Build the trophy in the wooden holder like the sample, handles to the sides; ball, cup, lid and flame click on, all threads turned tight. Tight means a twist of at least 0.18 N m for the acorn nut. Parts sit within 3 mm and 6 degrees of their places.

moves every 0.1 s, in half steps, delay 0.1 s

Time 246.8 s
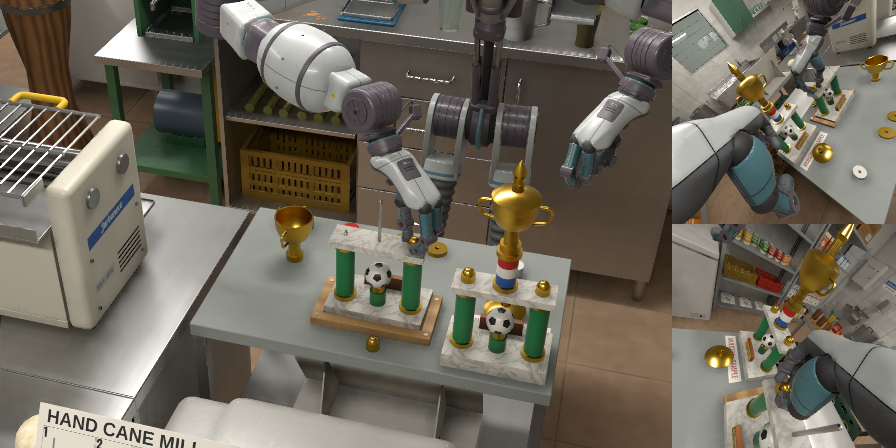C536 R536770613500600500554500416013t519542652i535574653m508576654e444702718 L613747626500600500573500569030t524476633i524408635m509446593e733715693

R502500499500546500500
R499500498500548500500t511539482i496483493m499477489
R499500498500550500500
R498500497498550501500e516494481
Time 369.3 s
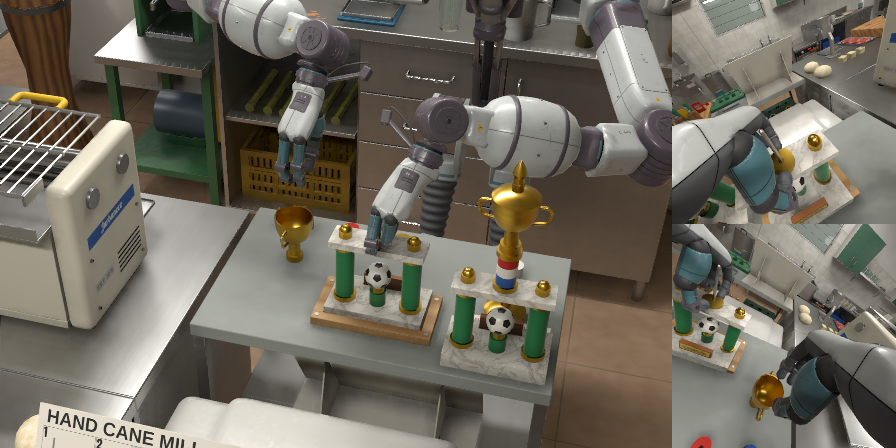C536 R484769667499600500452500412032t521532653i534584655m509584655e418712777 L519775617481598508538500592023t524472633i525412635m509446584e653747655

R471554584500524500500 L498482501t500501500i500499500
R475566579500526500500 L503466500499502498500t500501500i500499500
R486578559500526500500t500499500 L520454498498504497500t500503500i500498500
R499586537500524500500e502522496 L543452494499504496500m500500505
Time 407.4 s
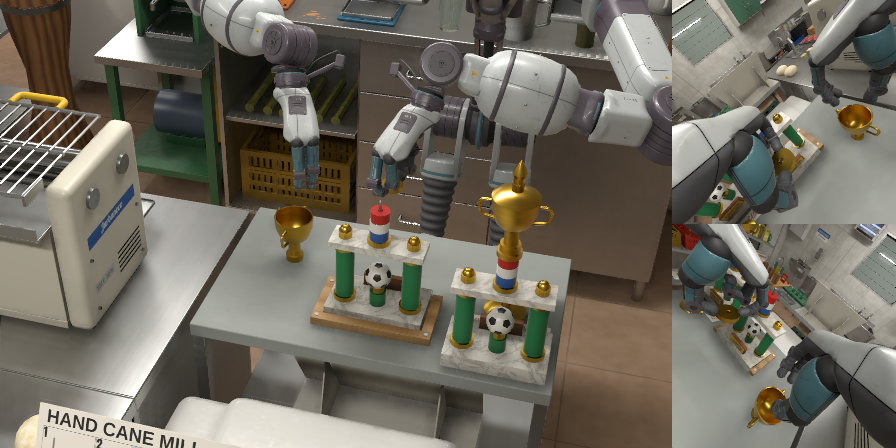C536 R485768663500600500507500400038t521528653i534587655m509587654e417711785 L526764647500600500559500581021t524471633i525414635m509445579e655731650

L471434428e472460488
L474446418e476466490
L482466415e484476494
L493490421
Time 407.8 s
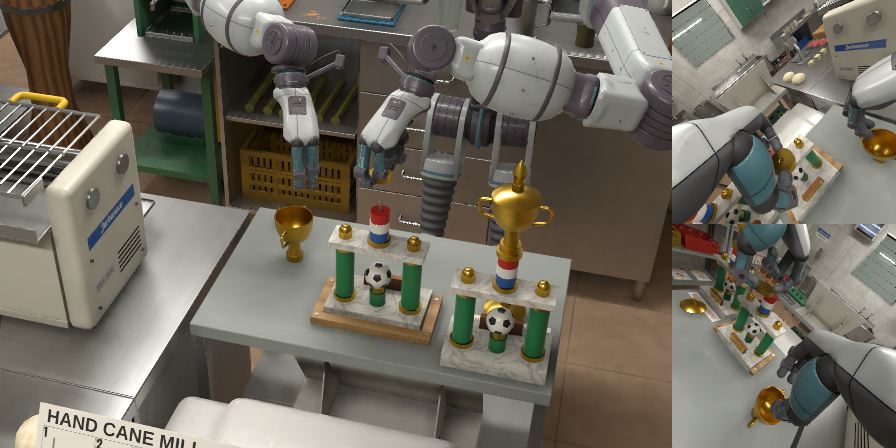C536 R485768663500600500507500400038t521528653i534587655m509587654e417711785 L519749631500600501559499581021t524471633i525414635m509445579e648722647

L504506436
L508512455
L507510475
L503506490
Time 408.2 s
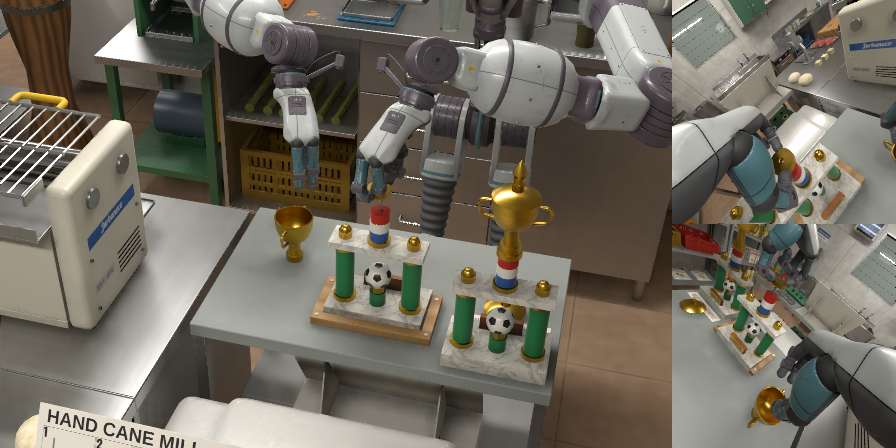C536 R485768663500600500507500400038t521528653i534587655m509587654e417711785 L519749617500600501559499581021t524471633i525414635m509445579e647721647

hold
hold
hold
hold
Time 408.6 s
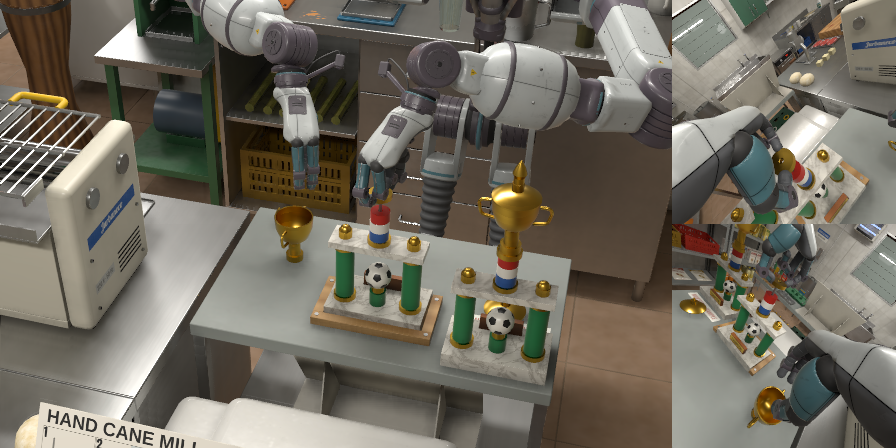C536 R485768663500600500507500400038t521528653i534587655m509587654e417711785 L519750616500600500559500581021t524471633i525414635m509445579e648722647

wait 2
L501506502
L502510503
L501516502
L500518500
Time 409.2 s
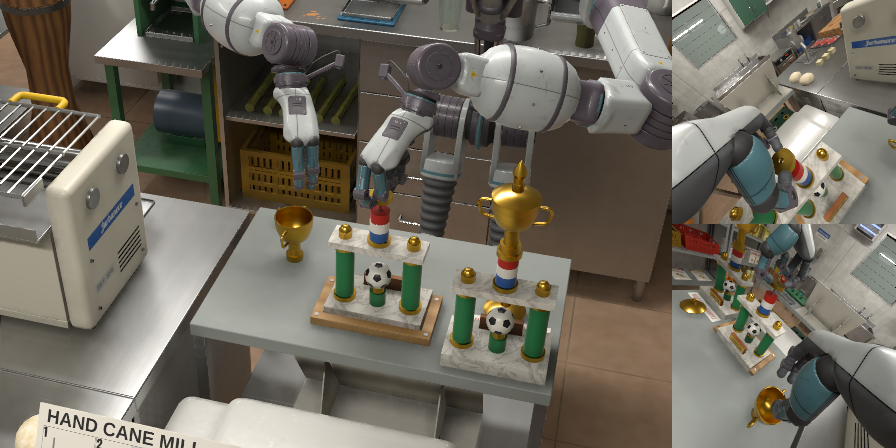C536 R485768663500600500507500400038t521528653i534587655m509587654e417711785 L520751616500600500559500581021t524471633i525414635m509445579e648722647

L500522500
L500522500
L500518500
L500514500
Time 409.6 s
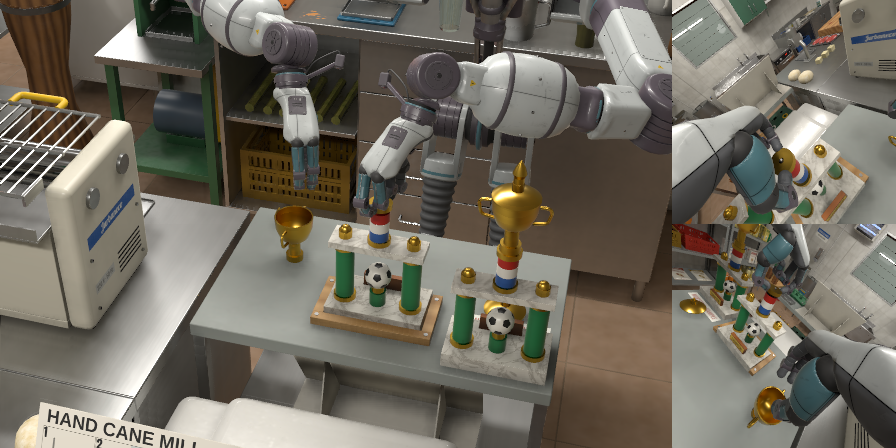C536 R485768663500600500507500400038t521528653i534587655m509587654e417711785 L520756616500600500559500581021t524471633i525414635m509445579e649725648

hold
hold
hold
R499504498500494500500t500499500i500502500m500502500 Lt500496499i501504499m500499499
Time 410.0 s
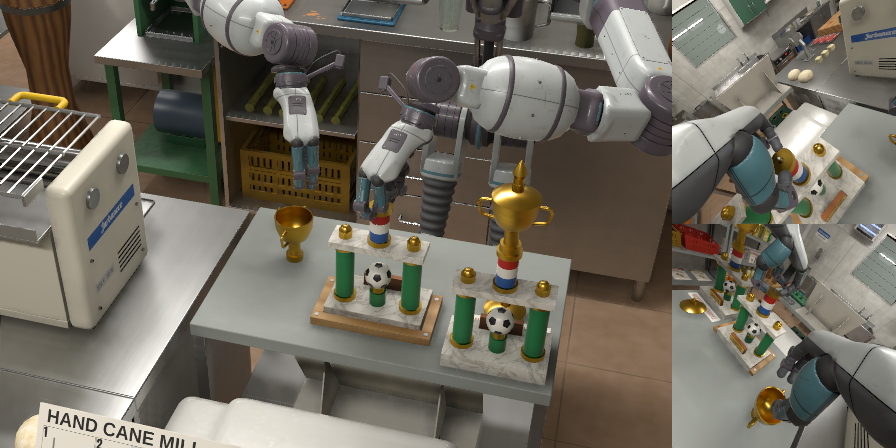C536 R485768663500600500507500400038t521528653i534587655m509587654e417711785 L520757616500600500559500581021t524471633i525414635m509445579e649726648

R496510498500486500500t500496500i500505500m500505500 L500498500t500499500i500502500m500499500
R493514497500478500500t500492500i500508500m500508500 L500488500t500501500i500499500m500501500
R493518497500470500500t500490500i500510500m500510500 L503474500m500501501e500480497
R493520497500466500500t500489500i500511500m500511500 L514470500t500501500e513478498
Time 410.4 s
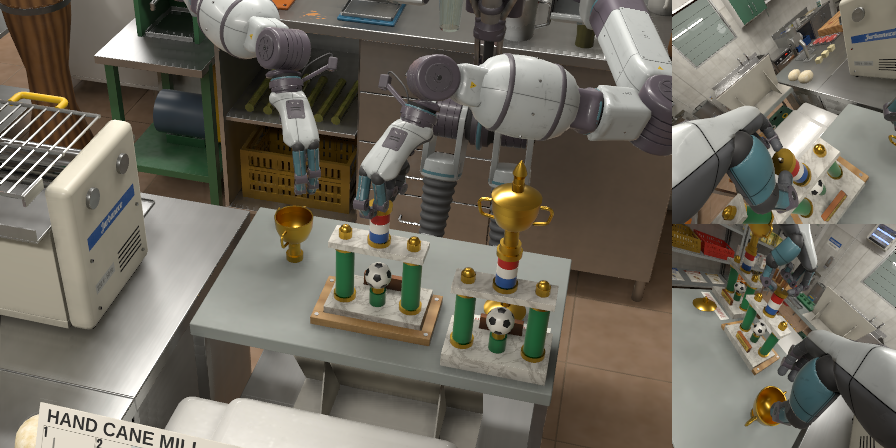C536 R484770663499600500520500402050t521523653i534593655m509594654e417711786 L520755616500600500559500581023t524472634i525412635m509445579e649726648

R492522496500466500500t500489500i500511500m500511500 L532474497t500501500i500499500e530484501
R493524497500466500500t500488500i500511500m500511500 L559484497t500504500i500496500m500501505e555494505
R495522496500464500500t500488500i500511500m500511500 L584484497i499496500m500500507
R494520495502464499500t500489500i500510500m500510500 L599488498m500501509
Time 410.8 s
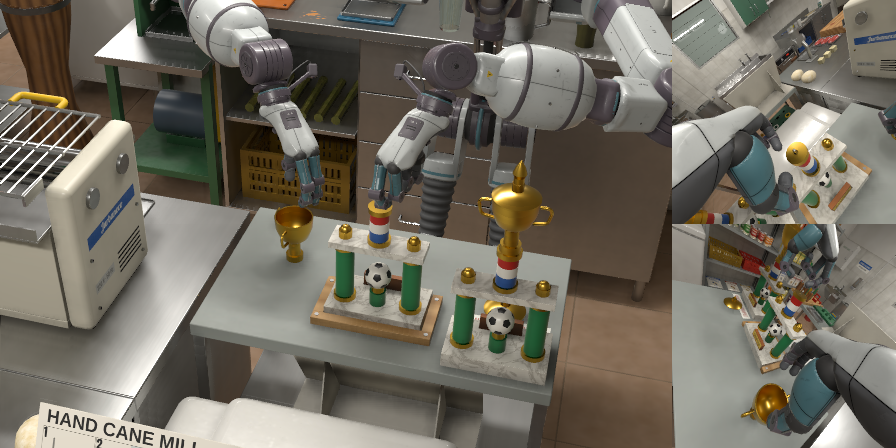C536 R482775662499600500544500410079t521509653i534608655m509608655e417712786 L529750616500600500559500581026t524474634i525410635m509446583e655722648

R492520496502464499500 L604492502m500500508
R492522496500464500500 L604494505e598494528
R490522497500466500500 L603494508m500499503e599490533
R492518499502470499500 L603496510e598492538
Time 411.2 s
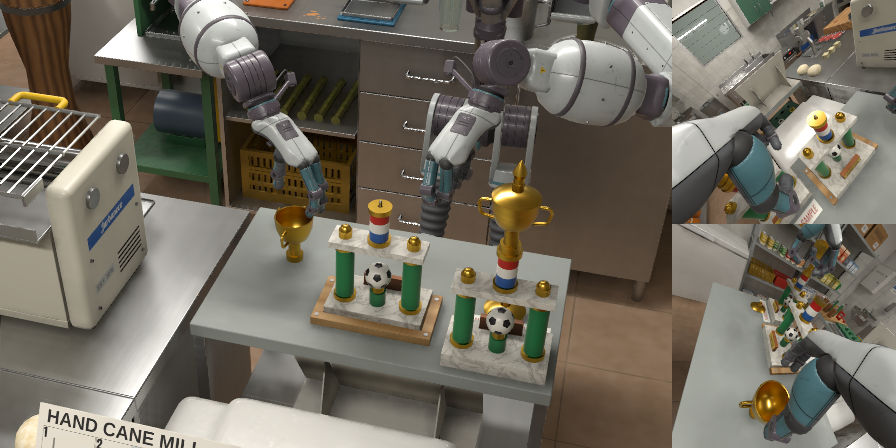C536 R481779661499600499567500426096t521500653i534616655m509616655e417714783 L551748616500600499559501581028t524476634i525408635m509446592e676722653

R496516498502474499500 L604500512e596496542
R496512498501482502500 L604498515e595492548
R496508498501488502500 L604496515
L603496518
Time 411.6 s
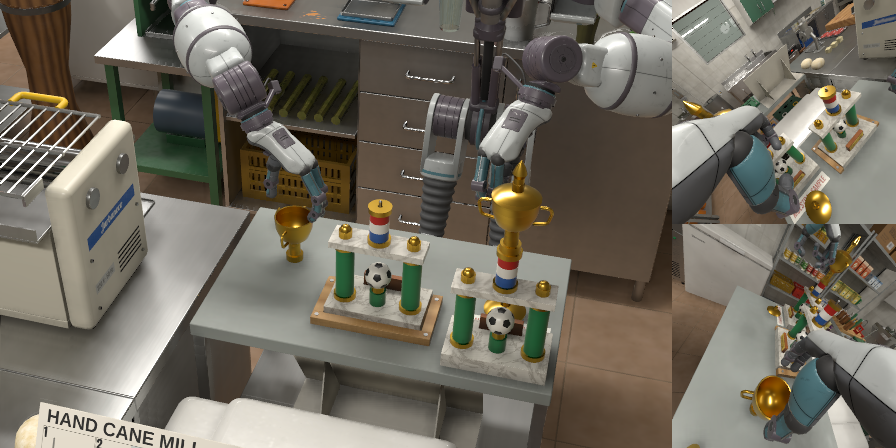C536 R479783661500600500578500438096t521499653i534616655m509616655e418716780 L574748619500600499559501581028t524476634i525408635m509446593e697721662

L604500519
L603498518
R500500500 L600496517
L592498516e574474570
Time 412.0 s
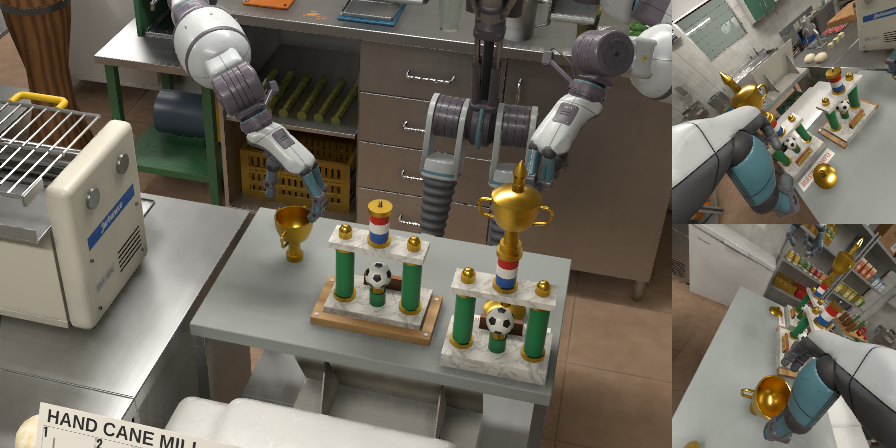C536 R479783661500600500579500439096t521499653i534616655m509616655e418716779 L596747623500600499559501581028t524476634i525408635m509446593e718718677

L579498515
L560498512
L542498507
L521500502
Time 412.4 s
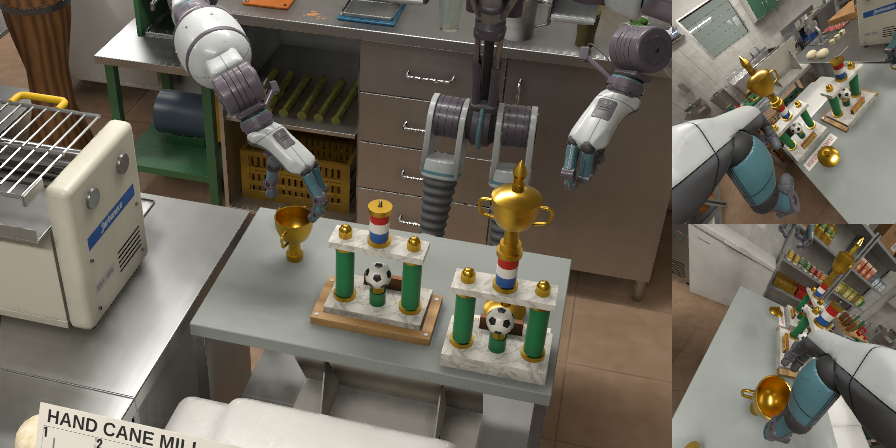C536 R479783661499600500579500439096t521499653i534616655m509616655e418716779 L612747626500600499559501581028t524476634i525408635m509446593e731713691

hold
hold
hold
R500516500
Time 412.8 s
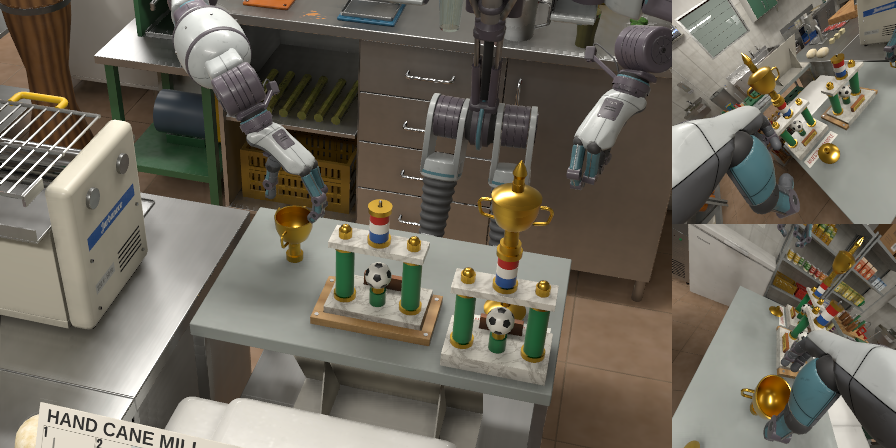C536 R479783661499600500579501439096t521499653i534616655m509616655e418716779 L613747626500600500559500581028t524476634i525408635m509446593e733713693

R499532498
R497544500
R497544500e500506497 L500500500
R500538500
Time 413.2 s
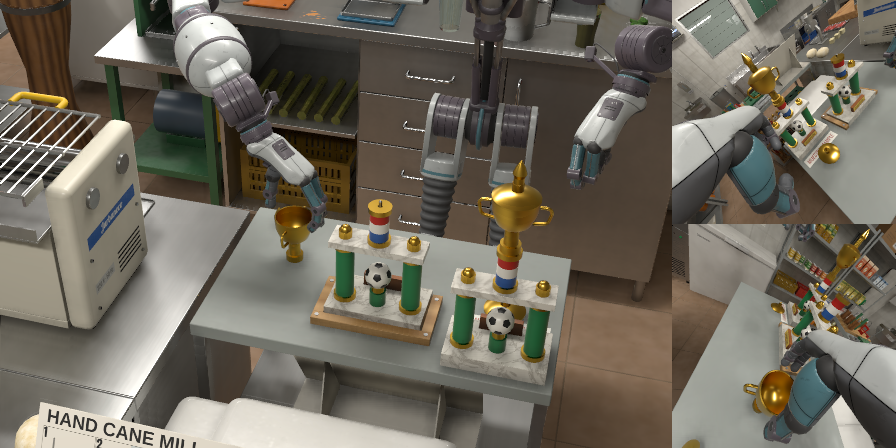C536 R479790660500600500579501439096t521499653i534616655m509616655e418718778 L613747626500600500559500581028t524476634i525408635m509446593e733713693

R500524500
hold
hold
R500500500
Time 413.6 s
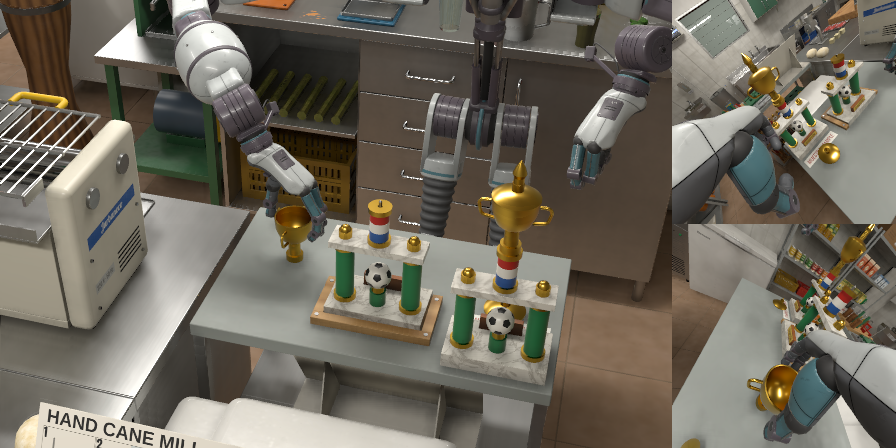C536 R479794660500600500579501439096t521499653i534616655m509616655e418719778 L613747626500600500559500581028t524476634i525408635m509446593e733713693

hold
Rt500501500m500498500
Rt500505500i500497500m500495500
hold
Rt500505500i500497500m500495500
Rt500504500i500497500m500495500
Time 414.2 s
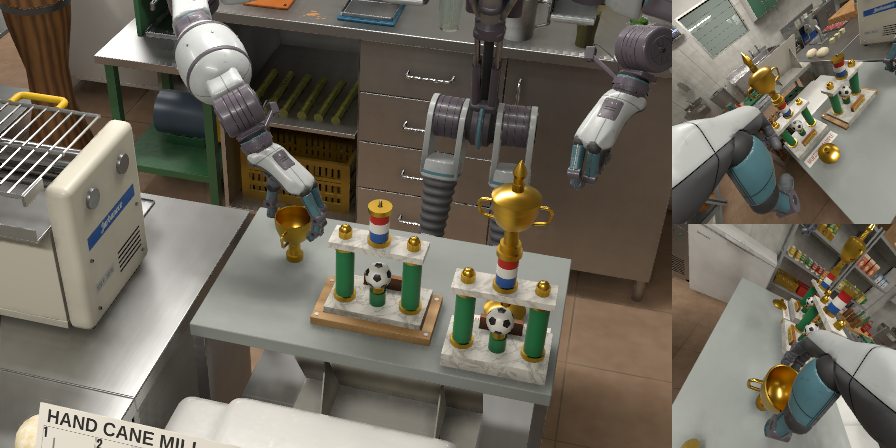C536 R479794660499600500579501439089t521503653i534613655m509612655e418719778 L613747626500600500559500581028t524476634i525408635m509446593e733713693

Rt500504500i500497500m500495500
Rt500504500i500497500m500495500
Rt500504500i500497500m500495500
Rt500504500i500496500m500495500
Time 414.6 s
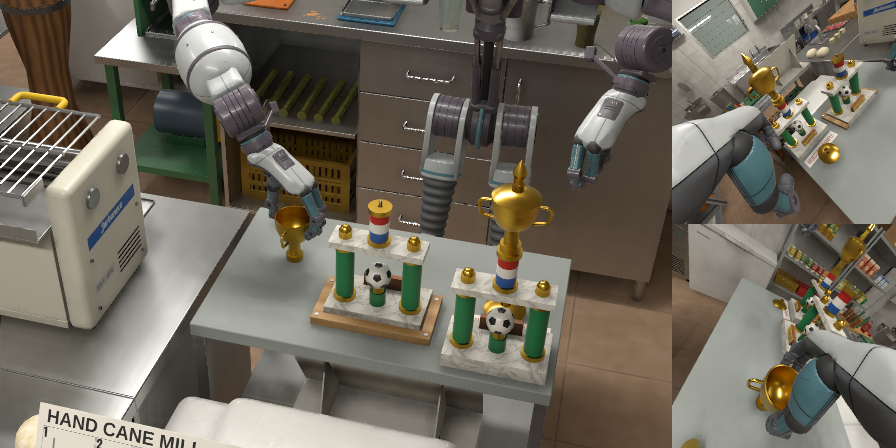C536 R479794660499600500579501439080t521508653i534610655m509606655e418719778 L613747626500600500559500581028t524476634i525408635m509446593e733713693

Rt500504500m500495500
Rt500499500i500496500m500500499
Rt500499500i500496500m500501500
Ri500496500
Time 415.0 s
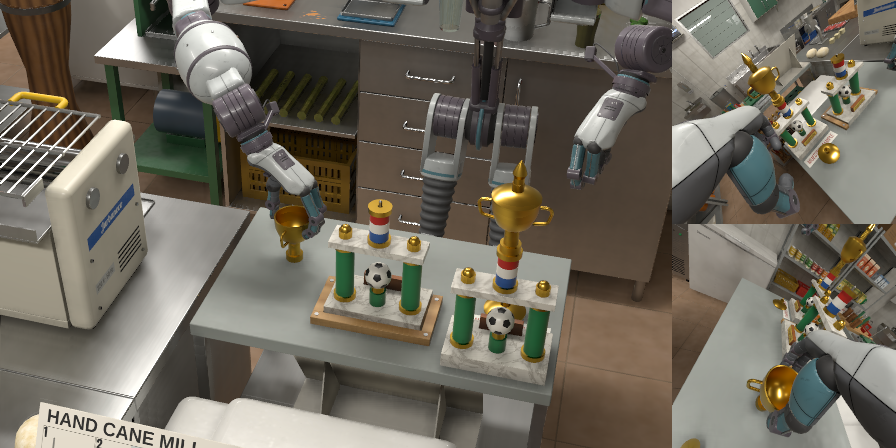C536 R479794660499600500579501439074t521510653i534606655m509602655e418719778 L613747626500600500559500581028t524476634i525408635m509446593e733713693

Ri500496500
Rt500501500i500501500
Rt501518499i499494499m500492498
Rt502535495i499485498m500484496
Rt503545491i498477497m499478495
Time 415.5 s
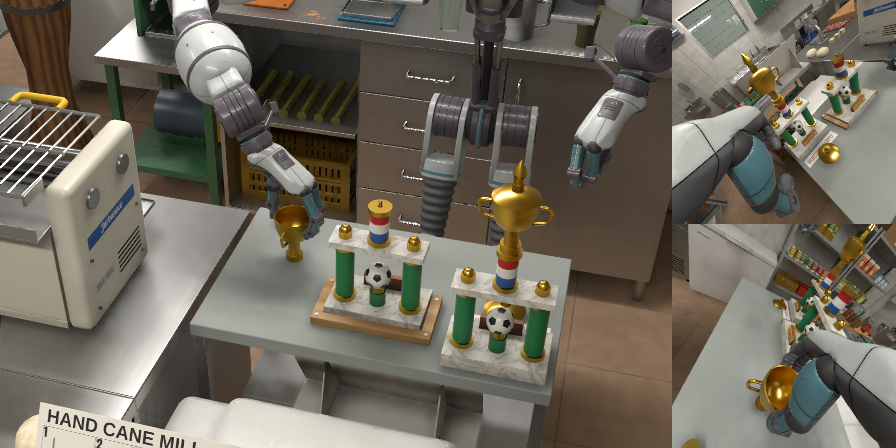C536 R479794660499600500579501439071t521511653i534603655m509602654e418719778 L613747626500600500559500581028t524476634i525408635m509446593e733713693

R500498500
R500488500t504545490i498474496m499476495
R500476500500504500500i498475496
R505462497500512500500t504546489
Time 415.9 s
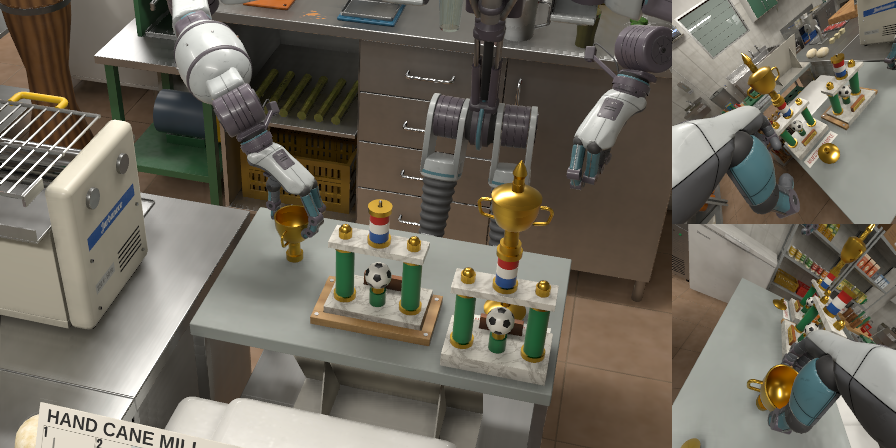C536 R479794660499600500579501439067t521513653i534602655m508600654e418719778 L613747626500600500559500581028t524476634i525408635m509446593e733713693

R509448491500520500500
R513434484499528498500
R518426477497534500500
R520426473498536501500
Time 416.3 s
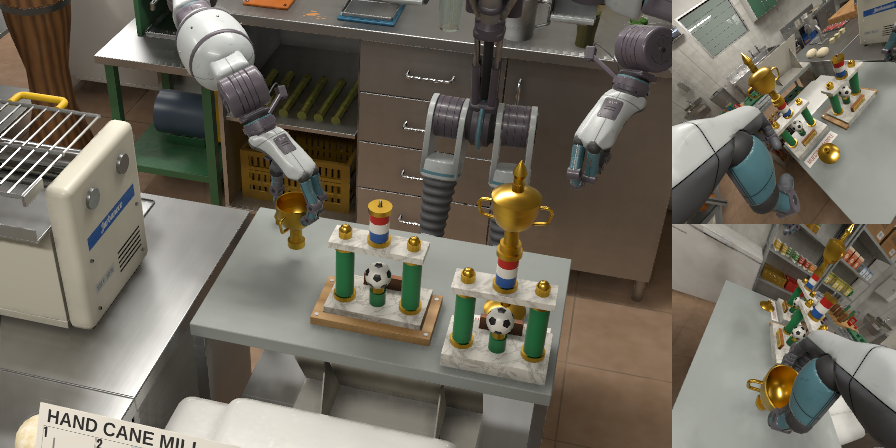C536 R480783658500600500570500428067t521513653i534601655m508600654e418716779 L613747626500600500559500581028t524476634i525408635m509446593e733713693

R522424469500536500500e501474480
R522424469500538500500
R524424468500538500500
R524428468500536500500
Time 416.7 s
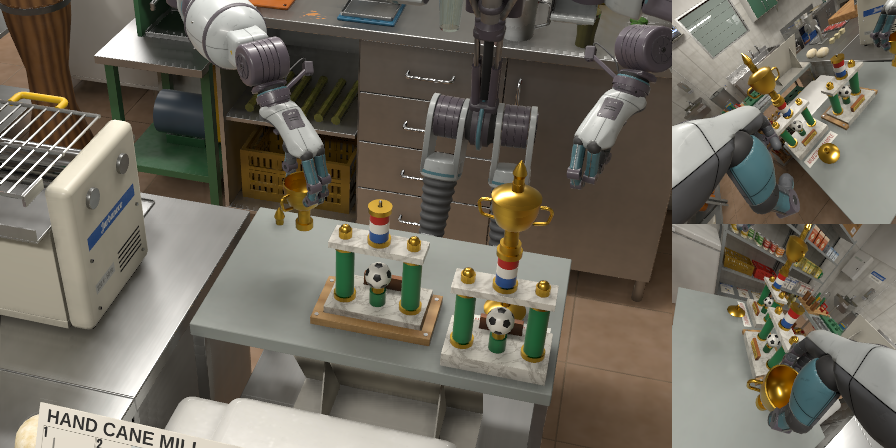C536 R485766652499600500548500412067t521513653i534602655m508600654e418711775 L613747626500600500559500581028t524476634i525408635m509446593e733713693

R525428465498536501500
R526428464498536501500
R531430464500536500500e513474442
R532432462500536500500e518470436
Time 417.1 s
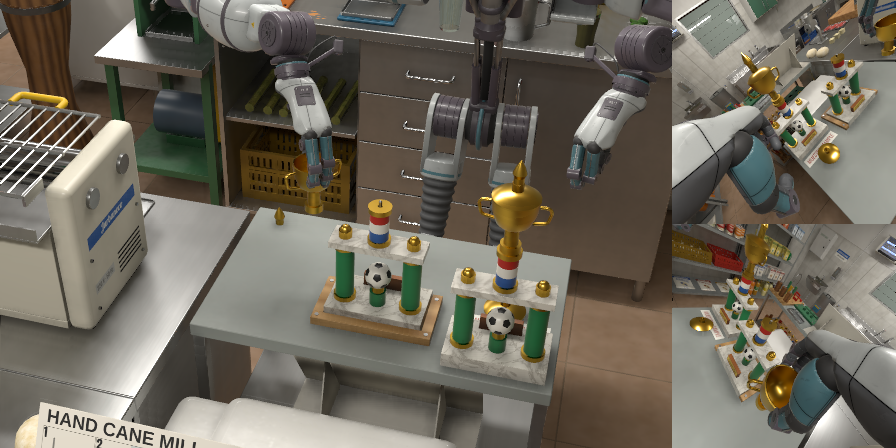C536 R490751645499600500522500402067t521513653i534602655m508600654e420707765 L613747626500600500559500581028t524476634i525408635m509446593e733713693

R536434460498538501500e524470427
R540438459498538501500e528472422
R543444457500536500500e533472415
R547448452500536500500e543470408
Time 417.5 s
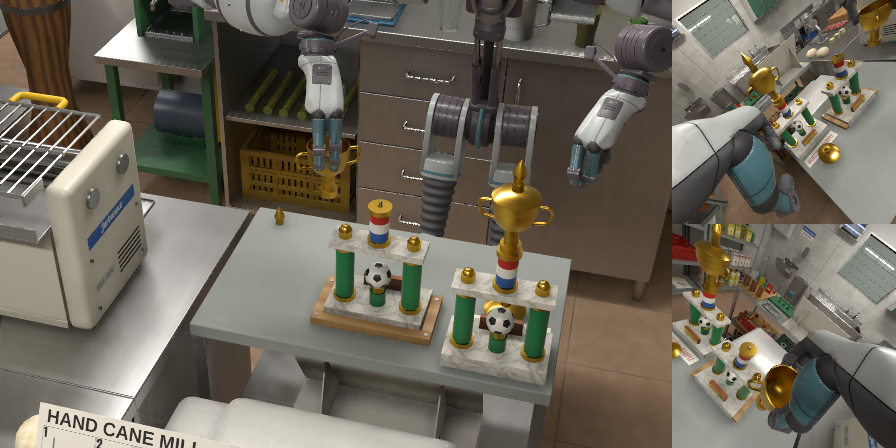C536 R498737637500600500494500400067t521513653i534601655m508600654e425701750 L613747626500600500559500581028t524476634i525408635m509446593e733713693

R553456450498536501500e549468407
R557466450498536501500e556470406
R560478450501534502500e562476407
R556486455501530502500e560480418
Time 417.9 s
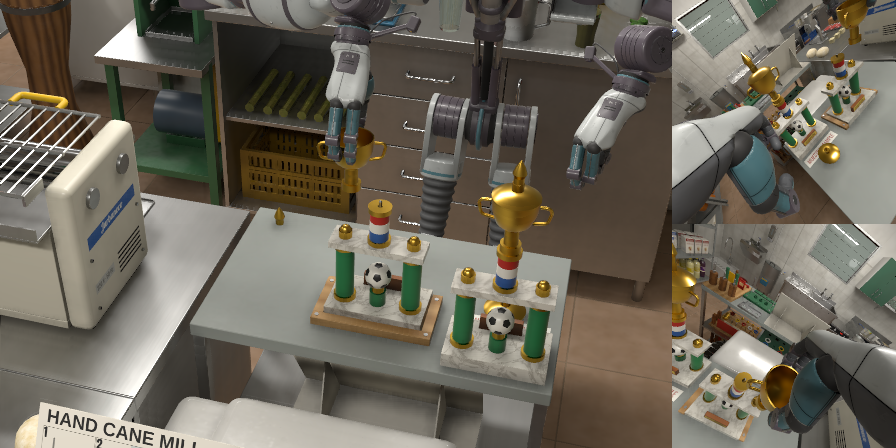C536 R509728626500600500467500406067t521513653i534602655m508600654e434695731 L613747626500600500559500581028t524476634i525408635m509446593e733713693

R549496463498526501500e552486431
R535502473498520501500
R523502484498512501500
R510498493498506501500
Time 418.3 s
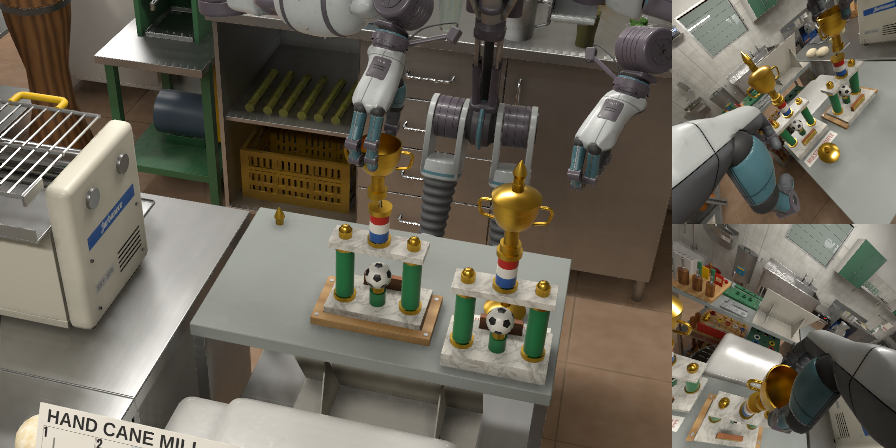C536 R519726618500600500449500414067t521513653i534602655m508600654e446692716 L614747626500600500559500581028t524476634i525408635m509446593e733713693

hold
hold
hold
hold
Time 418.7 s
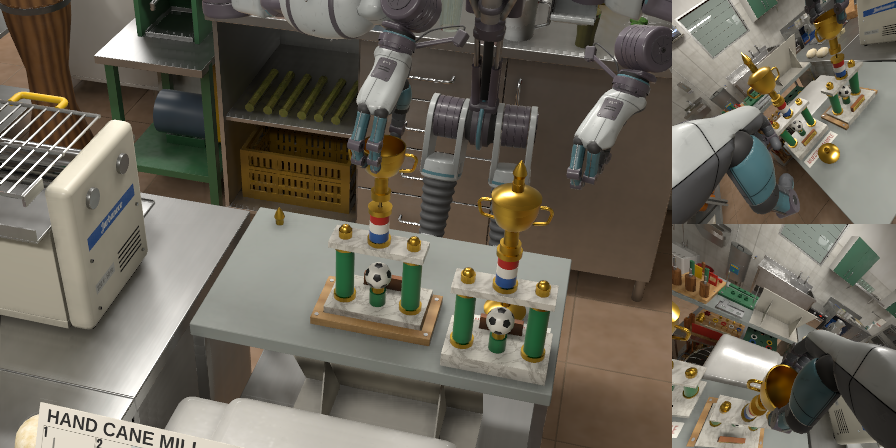C536 R520726617499600500447499415067t521513653i534602655m508600654e447691714 L613747626500600500559500581028t524476634i525408635m509446593e733713693

hold
hold
hold
R500502500503502498500
R499506498505502497500
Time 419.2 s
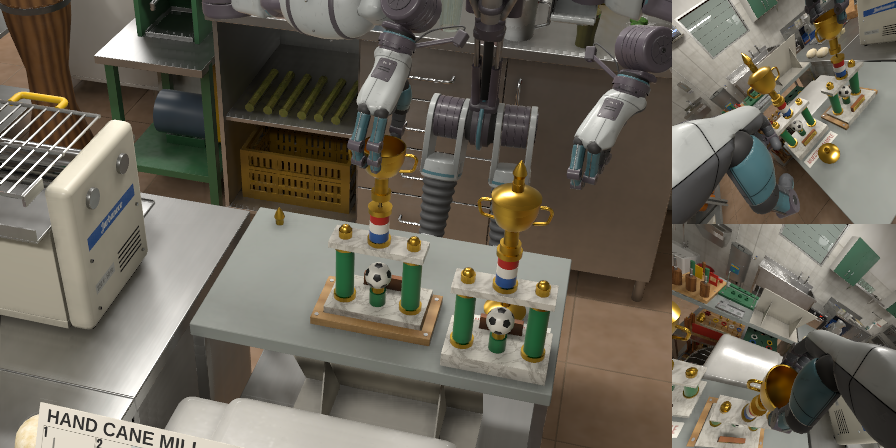C536 R520726617499600500447500415067t521513653i534602655m508600654e447691714 L613747626500600500559500581028t524476634i525408635m509446593e733713693

R499510496504502499500
R499512498
R500510500500500500500
R500508500
